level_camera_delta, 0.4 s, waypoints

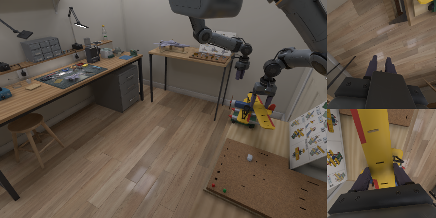R 522 517 841, 0 100 0, -98 0 18, 65. L 571 544 1272, 0 100 0, -89 0 -45, 26. Base. Camera 1534, 1 55 84, 100 -1 0

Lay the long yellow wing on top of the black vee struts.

R510500600500527500490 L499500500500499500500 B500500500
